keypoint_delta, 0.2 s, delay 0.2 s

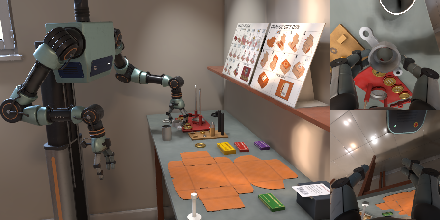R -257 565 1253, 14 99 -3, 24 0 97, 74, tips 0 -46 145, 12 45 147, -12 45 147. L 51 571 1904, 0 100 0, -85 0 52, 59, tips 0 39 142, 12 -37 143, -12 -38 143. Base. Camera 645, -1 25 97, 100 4 0

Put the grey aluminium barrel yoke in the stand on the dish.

R500500500499500496502500505t500500500i500500500m500500500 L533419547509498496483501510t500479495i500515497m500517496 B500500500
